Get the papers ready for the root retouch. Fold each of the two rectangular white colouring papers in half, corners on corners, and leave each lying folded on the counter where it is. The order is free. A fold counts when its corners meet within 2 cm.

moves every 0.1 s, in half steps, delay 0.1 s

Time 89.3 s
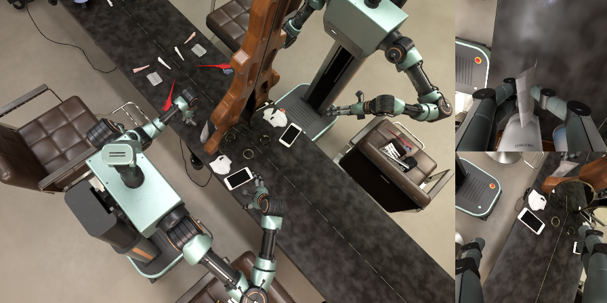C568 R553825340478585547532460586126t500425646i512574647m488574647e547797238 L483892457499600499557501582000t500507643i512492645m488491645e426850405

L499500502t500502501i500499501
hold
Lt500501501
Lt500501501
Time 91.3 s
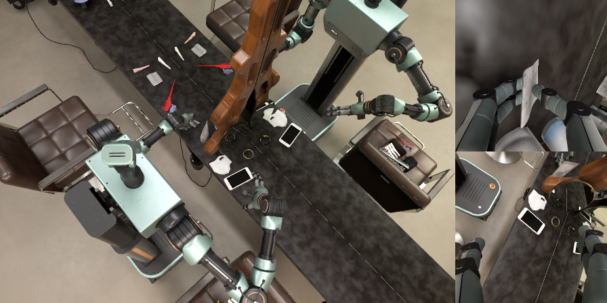C568 R553825340478585548532460586126t500425646i512574647m488574647e547797238 L483901458532583546548445568002t500510645i512491646m488490647e406856380

hold
hold
hold
L495494496496500502500i500499500
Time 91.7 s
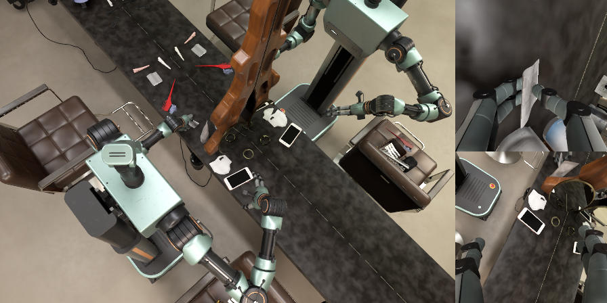C568 R553825340478585548532460586126t500425646i512574647m488574647e547797238 L483901457532583547548444567002t500510645i512491646m488490647e405856378

L493488492492500504500t500507501i500493501m500494501
L491484488491500505500t500518501i500482501m500483501
L488486486489500507500t500525500i500476500m500477500
L486484482488500509500i500480500m500480500
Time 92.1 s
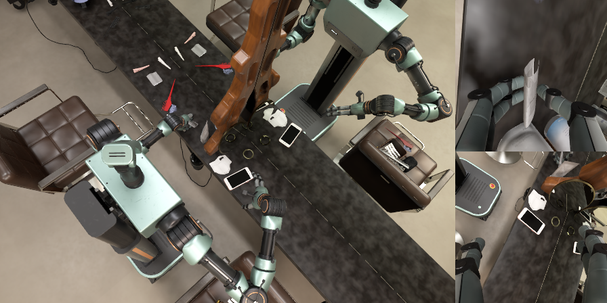C568 R553825340478585548532460586126t500425646i512574647m488574647e547797238 L482899456530585543549447570015t500516646i512485647m488484647e405856379

L485480480487500510500t500512499m500488499
L483474479484500510500i500494500
L483470479481500511500
L483464479479500514500
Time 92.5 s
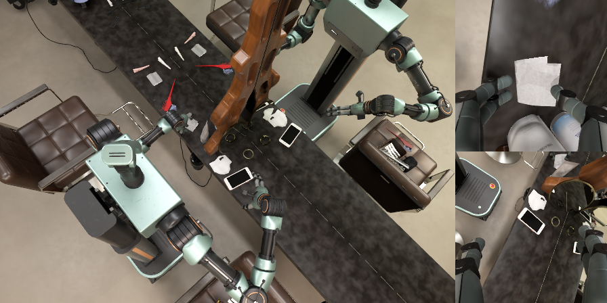C568 R553825340478585548532460586126t500425646i512574647m488574647e547797238 L479895451523591534552459575054t500536645i512465647m488465647e406856380

L485460480478500516500
L488458486479500514500
L492458491482500514500
L495472496488500509500
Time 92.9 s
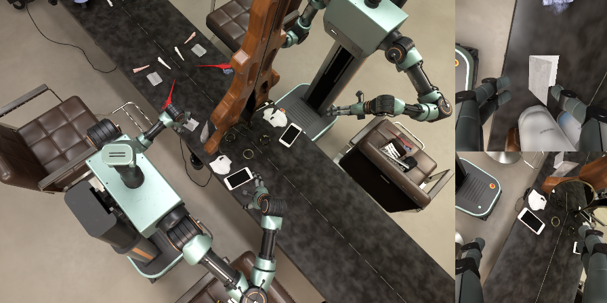C568 R553825340478585547532460586126t500425646i512574647m488574647e547797238 L476887447514597520556476579055t500537645i512465647m488465647e410856386

hold
hold
hold
L490516490504498498500
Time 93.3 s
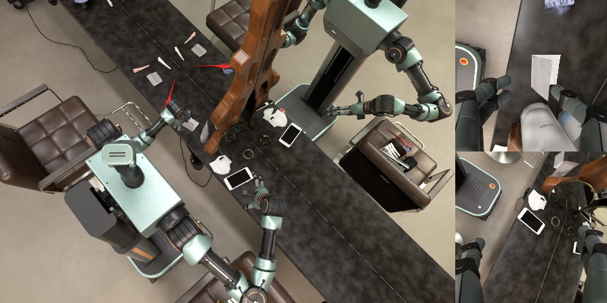C568 R553825340478585548532460586126t500425646i512574647m488574647e547797238 L476884447511598517556480580055t500537645i512464647m488465647e412856390

L484532485507496495500
L487542490
L499536507
L511528521501500498500
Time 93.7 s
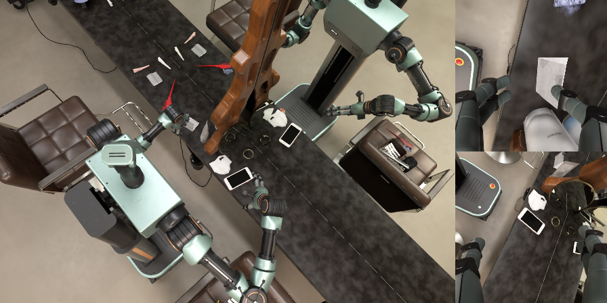C568 R553825340478585548532460586126t500425646i512574647m488574647e547797238 L474891445513597519554477581055t500537645i512464647m488465647e408856385

L519518530
L521516532500500500500
L519520530499500502500
L516524528493500505500
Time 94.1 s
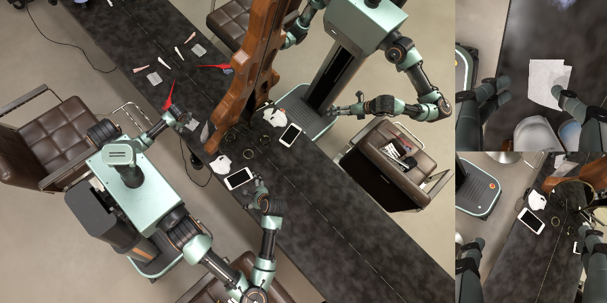C568 R553825340478585547532460586126t500425646i512574647m488574647e547797238 L478896451513597519554477581055t500537645i512464647m488465647e411856389

L513528523487500507500
L511524519480500512500
L509520515474500517500
L507512511470500519500
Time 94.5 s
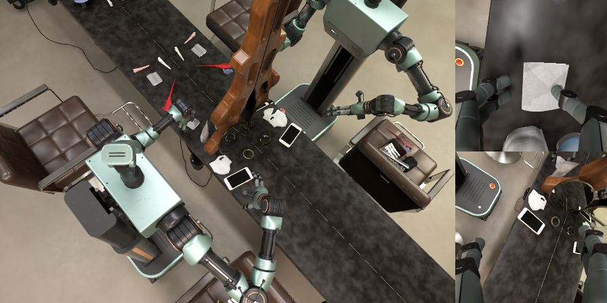C568 R553825340478585548532460586126t500425646i512574647m488574647e547797238 L481901456506599509556490582055t500537645i512464647m488465647e418854396

L504508508472500519500
L501504506483500512500
L497502500493500505500
hold
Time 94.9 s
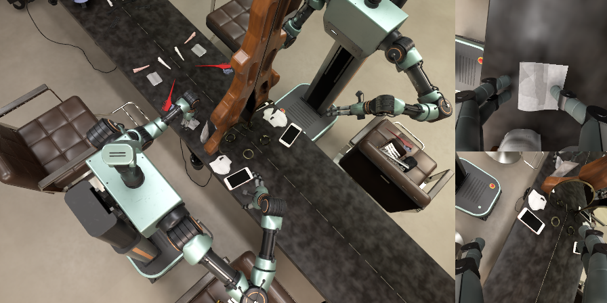C568 R553825340478585548532460586126t500425646i512574647m488574647e547797238 L482902457495600493556508583054t500535645i512464647m488465647e427849406

Lt500501501
Lt500501501i500509500m500509500
Li500515501m500514501
Li500515501m500514501
Li500515500m500515500
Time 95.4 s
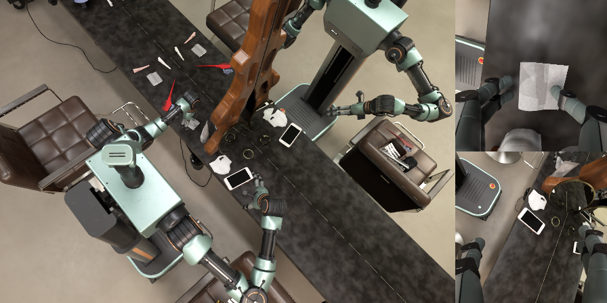C568 R553825340478585548532460586126t500425646i512574647m488574647e547797238 L482902457495600493556508583048t500536645i512471647m488471647e427849406

Li500511499m500512499
hold
hold
hold
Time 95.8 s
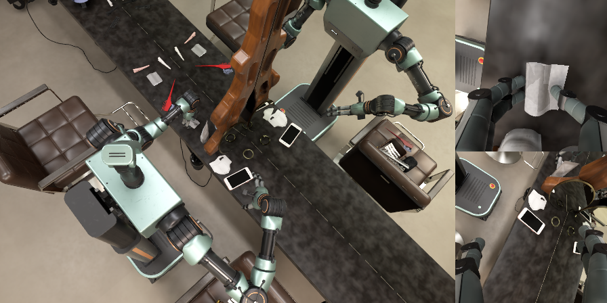C568 R553825340478585548532460586126t500425646i512574647m488574647e547797238 L482902457495600494556508583033t500536645i512485647m488485647e427849406

Lm500501500
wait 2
L496504499t500496500i500481500m500478499
L496502499t500500501i500478500m500471499
Lm500477499
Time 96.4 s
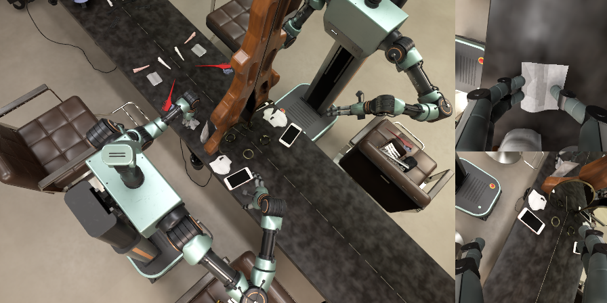C568 R553825340478585548532460586126t500425646i512574647m488574647e547797238 L482902457495600494556508583039t500535645i512479647m488478647e427849406

L497500498t500501500m500492499
L497494498t500501500m500501500
L497486498t500501500
L497472500504500495500t500501500
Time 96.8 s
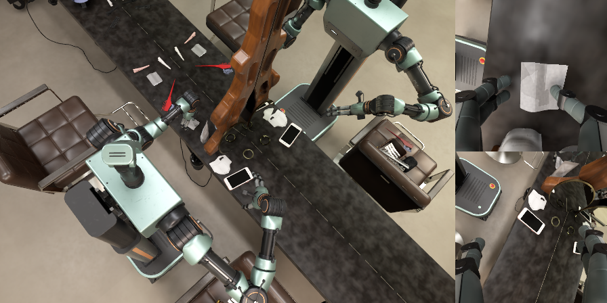C568 R553825340478585547532460586126t500425646i512574647m488574647e547797238 L482901457495600493556509583054t500536646i512465647m488463646e427849406

L497460500508500493500
L499454502512500491500
L500452503515500491500
L502456504513500493500
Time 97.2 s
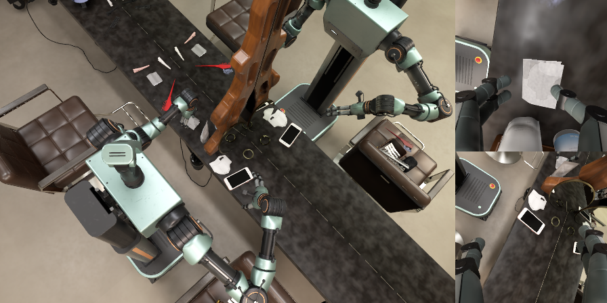C568 R553825340478585547532460586126t500425646i512574647m488574647e547797238 L482895457499600498556503583055t500536646i512465647m488464646e425850405

L502464504511500493500
L502480504
L499492502
hold
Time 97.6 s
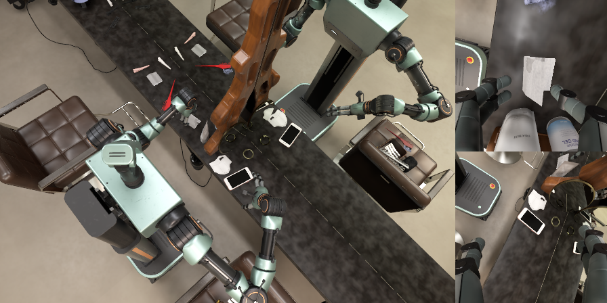C568 R553825340478585547532460586126t500425646i512574647m488574647e547797238 L483888458503600506556493583055t500536646i512465647m488464646e423851404

hold
hold
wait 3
L495496496507500495500t500495500i500505500m500505500
L492494491512500491500t500488500i500512500m500512500
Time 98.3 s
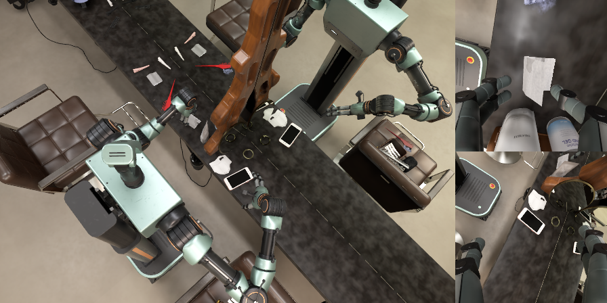C568 R553825340478585547532460586126t500425646i512574647m488574647e547797238 L483888458503600505556494583055t500536646i512465647m488464646e423851404

L488498486515500491500t500488500i500512500m500512500
L488502486513500490500t500496499i500503499m500503500
L489506489512498491500t500485495i500512496m500511497
L491506493511498493500t500497500i500502500m500501500
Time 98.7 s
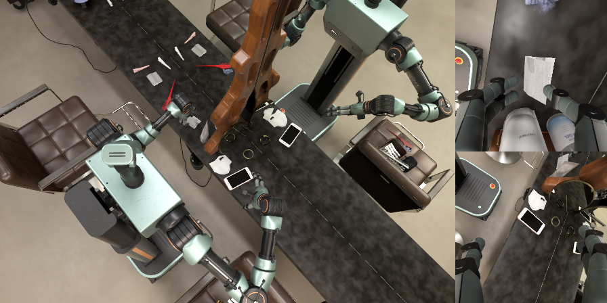C568 R553825340478585548532460586126t500425646i512574647m488574647e547797238 L481888456510598515555482582034t500526645i512475646m488474646e418853398

L494506495t500488497i500510498m500509498
Lt500504502i500498501m500499501
L497498500501500498500i500498501
hold
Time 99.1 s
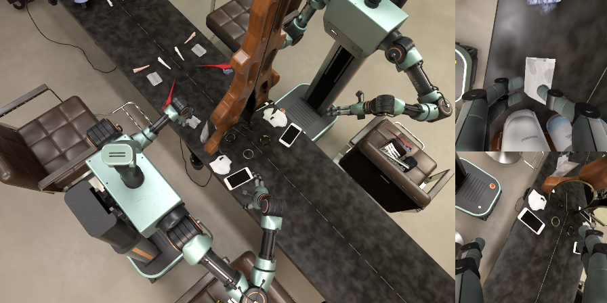C568 R553825340478585547532460586126t500425646i512574647m488574647e547797238 L480889455512597519554477581018t500517643i512482645m488480645e415854395

Lt500503501m500499501
L497502500
L497512498
L498522499
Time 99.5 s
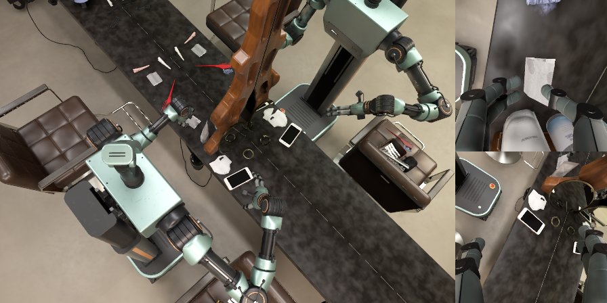C568 R553825340478585548532460586126t500425646i512574647m488574647e547797238 L480889455513597520554477581027t500523645i512478646m488478647e415854394

L504522508495500503500
L509516517488500509500
L514510524480500512500
L517512524475500516500
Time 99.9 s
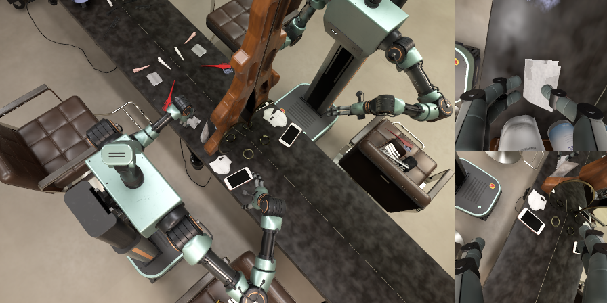C568 R553825340478585548532460586126t500425646i512574647m488574647e547797238 L482893457509599514554483582027t500523645i512478646m488478647e417854397

L516514525475500516500
L516516522475500516500
L511516519478500516500
L509514515480500512500
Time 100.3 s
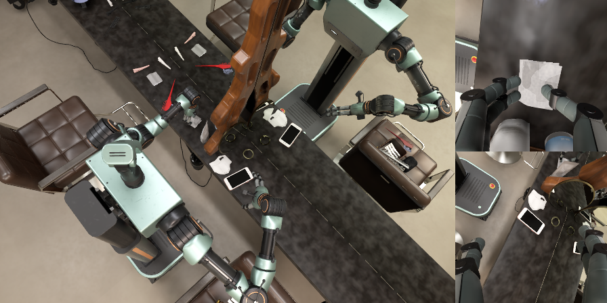C568 R553825340478585547532460586126t500425646i512574647m488574647e547797238 L485897462497600496555505583027t500523645i512478646m488478647e428848408

L504510508488500509500
L500502503
hold
hold
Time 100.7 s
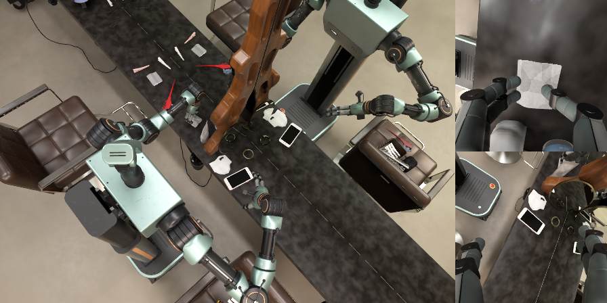C568 R553825340478585547532460586126t500425646i512574647m488574647e547797238 L486899463492599489555514583027t500523645i512478646m488478647e434843414

hold
Li500507500m500507500
hold
hold
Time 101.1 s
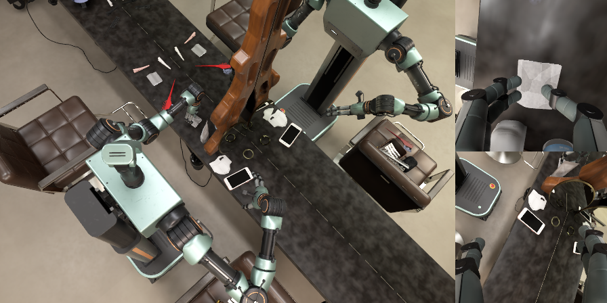C568 R553825340478585547532460586126t500425646i512574647m488574647e547797238 L486899463492599489555514583025t500523645i512481647m488481647e434843413

hold
hold
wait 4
L498506499508500493500
L497512498517500488500
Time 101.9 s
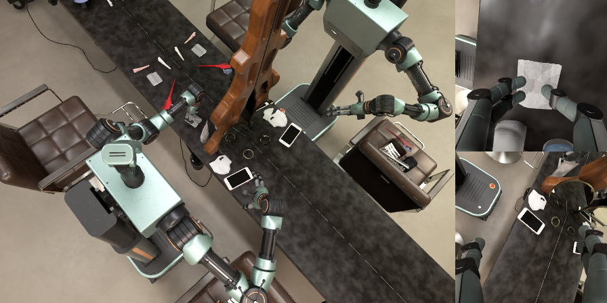C568 R553825340478585547532460586126t500425646i512574647m488574647e547797238 L486899463492599489555514583021t500523645i512485646m488485647e434843413

L495516496521500486500
L495516496520500488500
L497516498517500488500
L497514498513500490500
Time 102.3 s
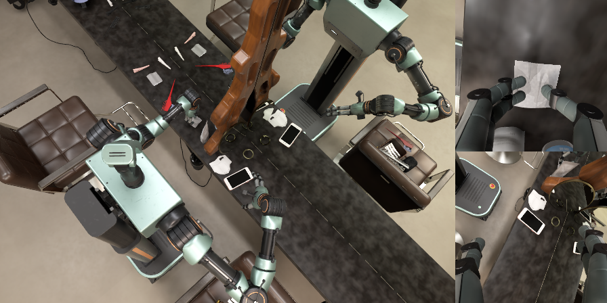C568 R553825340478585547532460586126t500425646i512574647m488574647e547797238 L486902463500600502555499583021t500523645i512485646m488485647e428848407

L498508499508500493500
hold
hold
L497506500500500500500
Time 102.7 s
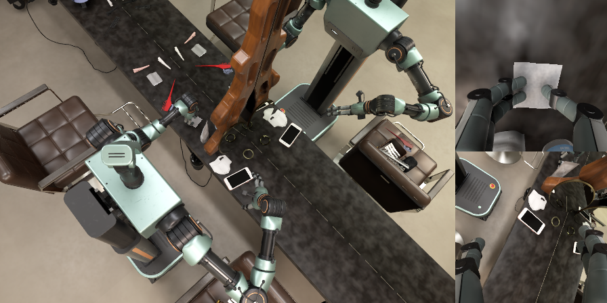C568 R553825340478585548532460586126t500425646i512574647m488574647e547797238 L486903463505600508555490583020t500523645i512486646m488486646e425850404

hold
hold
L497494500t500501500i500490501m500490501
L497478500t500510500i500479500m500479500
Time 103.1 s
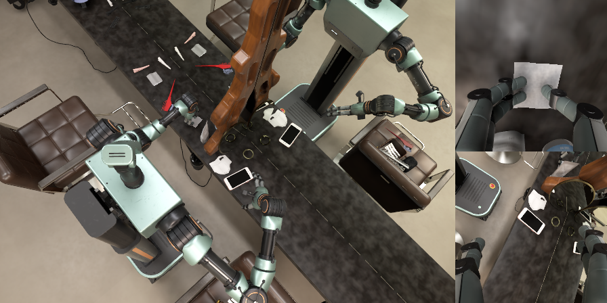C568 R553825340478585548532460586126t500425646i512574647m488574647e547797238 L486903463505600508555490583019t500523645i512486646m488486646e425850404

L496454499507500495500t500518500i500471500m500471500
L495432496515500491500t500524500i500473500m500472500
L492416491520500488500t500526500i500475500m500475500
L491414488521500486500t500518500i500484500
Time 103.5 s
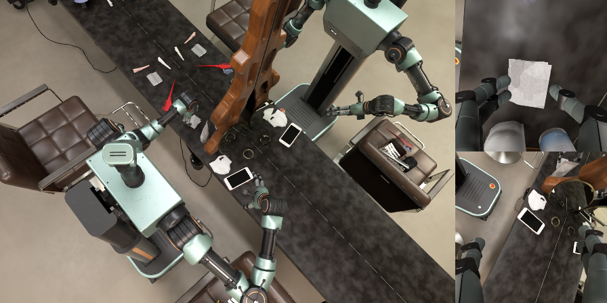C568 R553825340478585547532460586126t500425646i512574647m488574647e547797238 L486895463508599513555485582061t500539646i512460647m488460647e423851402

L490424487518500486500
L491440488516500490500
L492466494i500499500
hold
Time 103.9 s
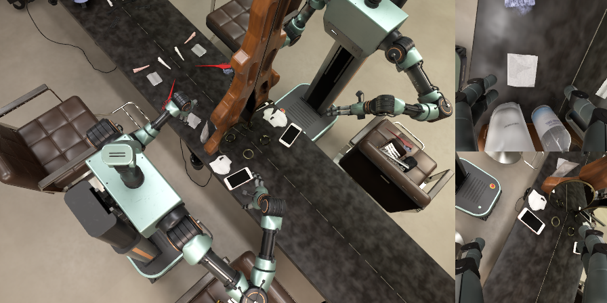C568 R553825340478585547532460586126t500425646i512574647m488574647e547797238 L484879460517595526552469579094t500556646i512445647m488445647e418853398

hold
hold
L502518507495502503500t500495500i500504500m500504500
L506536512489502507500t500488500i500511500m500512500
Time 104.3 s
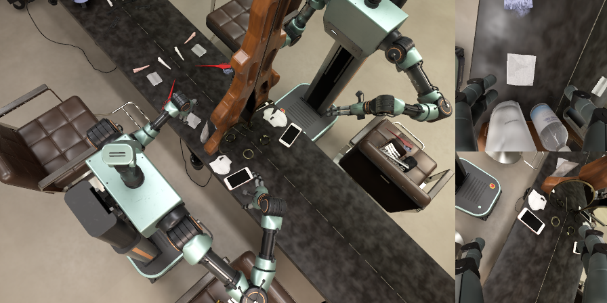C568 R553825340478585547532460586126t500425646i512574647m488574647e547797238 L484878460518595527552468579095t500556646i512444647m488445647e417853398

L507548513485502509500i500511500m500512500
L506548512484502510500t500492500i500510500m500505500
L504548508484504510500t500496500i500505500m500505500
L502546504485504509500t500505500
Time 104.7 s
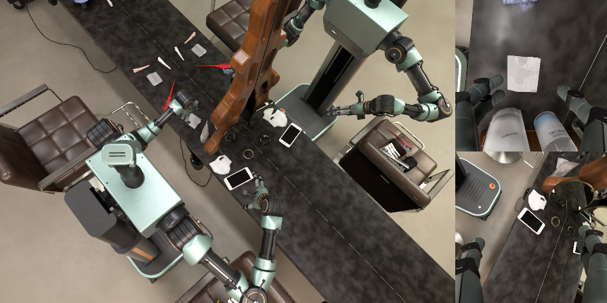C568 R553825340478585547532460586126t500425646i512574647m488574647e547797238 L486887463512598518555478581073t500545646i512455647m488455647e421852402

L499546502491502505500t500492499i500511499m500514499
L497542500t500499500i500501500m500501500
L497534498500500500500t500500499i500501500m500499500
L497528498t500501500i500496500
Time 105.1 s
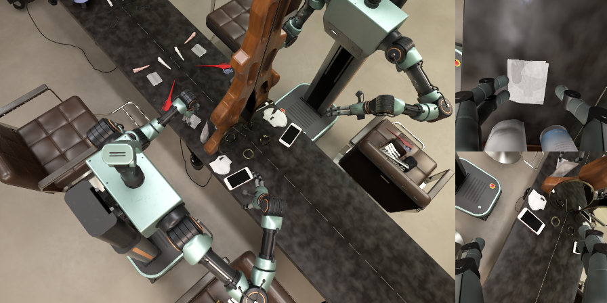C568 R553825340478585547532460586126t500425646i512574647m488574647e547797238 L486896463507599511557487581062t500542646i512462646m488463646e423851404

hold
L498506499
hold
hold
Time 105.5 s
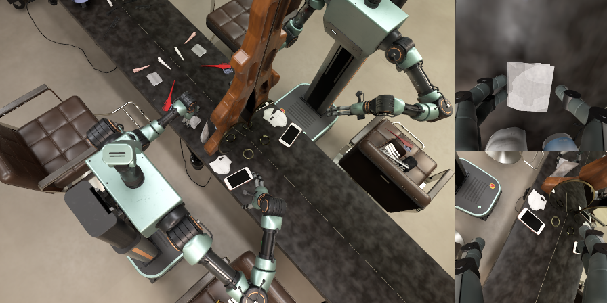C568 R553825340478585547532460586126t500425646i512574647m488574647e547797238 L486900463507599511557487581067t500543646i512459646m488459646e423851403

Lt500491500i500505500m500505500
Lt500478501
Lt500479501
Lt500479499
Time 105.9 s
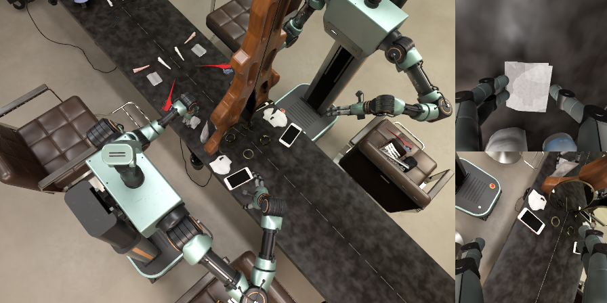C568 R553825340478585547532460586126t500425646i512574647m488574647e547797238 L486900463507599511557487581050t500530646i512462646m488463646e423851403

Lt500479497
hold
hold
hold
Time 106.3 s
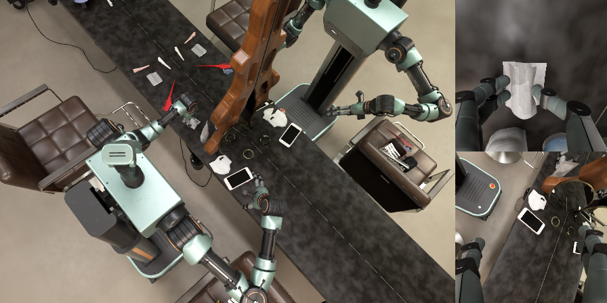C568 R553825340478585547532460586126t500425646i512574647m488574647e547797238 L486900463507599511557487581027t500507644i512463647m488463646e423851403

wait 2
Lt500511502i500493500m500492500
Lt500520502
Lt500522503
Lt500523501i500497500
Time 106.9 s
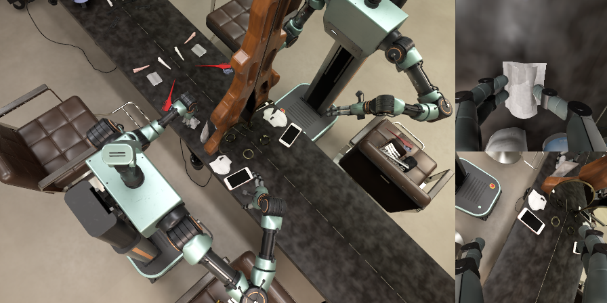C568 R553825340478585547532460586126t500425646i512574647m488574647e547797238 L486900463507599511557487581038t500514645i512459647m488459647e423851403

Lt500524500
hold
hold
hold
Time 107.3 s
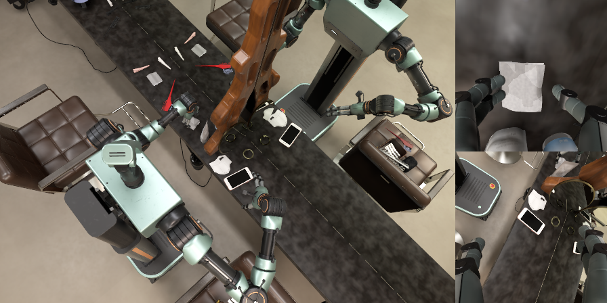C568 R553825340478585547532460586126t500425646i512574647m488574647e547797238 L486900463507599511557487581068t500542646i512456647m488456646e423851403

hold
hold
L497486500t500508499i500491500m500491500
L497470498t500511500i500488500m500489500
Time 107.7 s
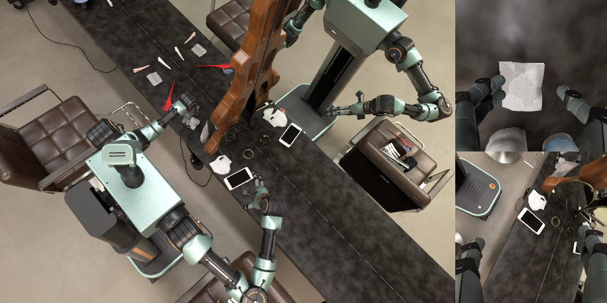C568 R553825340478585547532460586126t500425646i512574647m488574647e547797238 L486900463507599511557487581072t500546646i512456647m488456646e423851403

L497452498504498495500m500490500
L497438495509498492500
L492424491514498488500
L488418486517498485500
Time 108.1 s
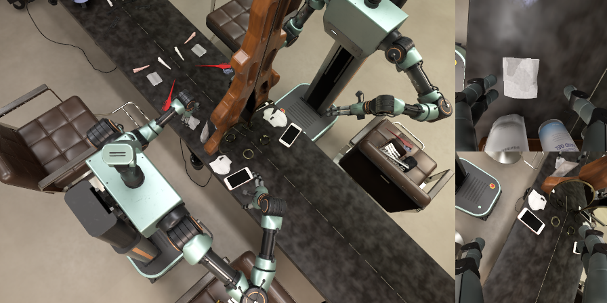C568 R553825340478585547532460586126t500425646i512574647m488574647e547797238 L485890462511598515556481581094t500556646i512445647m488445647e422851402

L487430485515496487500
L488446486513496490500
L493470492508498493500
hold
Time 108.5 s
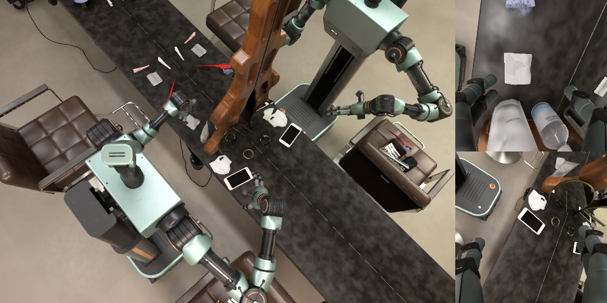C568 R553825340478585547532460586126t500425646i512574647m488574647e547797238 L484877459519595526552468579094t500556646i512445647m488445647e417853399

hold
hold
hold
hold
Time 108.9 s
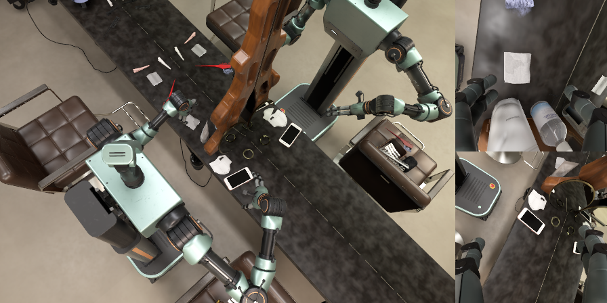C568 R553825340478585547532460586126t500425646i512574647m488574647e547797238 L484876459519595526552467579094t500556646i512445647m488445647e416853398

hold
hold
hold
hold
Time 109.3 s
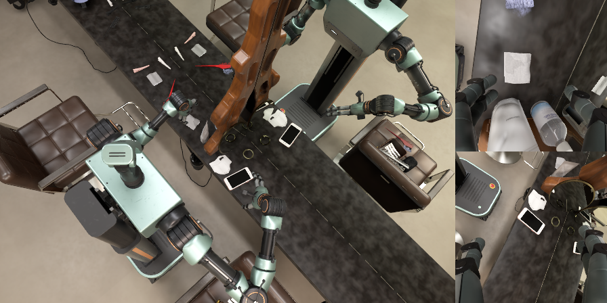C568 R553825340478585547532460586126t500425646i512574647m488574647e547797238 L484876459519595526552467579094t500556646i512445647m488445647e416853398

hold
